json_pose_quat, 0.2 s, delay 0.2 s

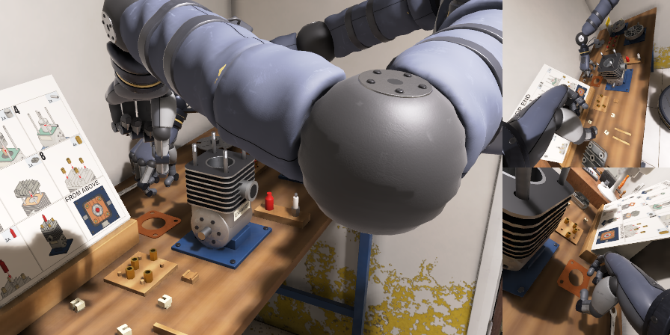R 619 -83 859, 0 0 -100, 30 95 0, 17, tips 17 25 106, 17 69 107, 6 44 74, -10 40 66, -21 39 60. L 459 243 1095, 0 0 -100, -52 86 0, 25, tips 15 -19 125, 15 -74 126, 6 -43 74, -10 -40 66, -22 -39 60. Base. Camera 176 841 1380, 24 -88 -42, -97 -25 -1
{"right": {"position": [0.619, -0.083, 0.859], "rotation": [0.002, -0.152, -0.988, -0.001], "gripper": 0.017, "thumb": [0.017, 0.025, 0.106], "index": [0.017, 0.069, 0.107], "middle": [0.006, 0.044, 0.074], "ring": [-0.010, 0.040, 0.066], "little": [-0.021, 0.039, 0.060]}, "left": {"position": [0.459, 0.243, 1.095], "rotation": [0.000, 0.268, -0.964, 0.002], "gripper": 0.025, "thumb": [0.015, -0.019, 0.125], "index": [0.015, -0.074, 0.126], "middle": [0.006, -0.043, 0.074], "ring": [-0.010, -0.040, 0.066], "little": [-0.022, -0.039, 0.060]}, "base": [0.000, 0.000, 0.000]}

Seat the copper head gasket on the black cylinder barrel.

{"right": {"position": [0.619, -0.083, 0.840], "thumb": [0.017, 0.024, 0.106], "index": [0.017, 0.068, 0.108], "little": [-0.022, 0.039, 0.060]}, "left": {"thumb": [0.015, -0.018, 0.125], "little": [-0.021, -0.039, 0.060]}}
